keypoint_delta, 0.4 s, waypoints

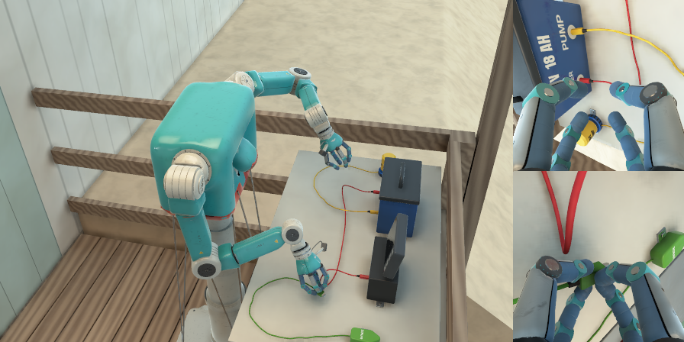R 143 1346 1162, 39 83 -39, -9 -39 -92, 7, tips 0 -16 121, 4 0 115, 0 5 115, -18 0 123. L 266 1190 1629, 46 87 -18, -83 35 -43, 35, tips 0 24 123, 24 0 123, 0 -24 123, -24 0 123. Base. Camera 1395, -3 60 80, 100 4 0

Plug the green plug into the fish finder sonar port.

R502479505500498494502504508t500521486i483500487m500481486r536501471 L500500500503498502496501498t500501500i500500500m500500500r500500500 B500500500
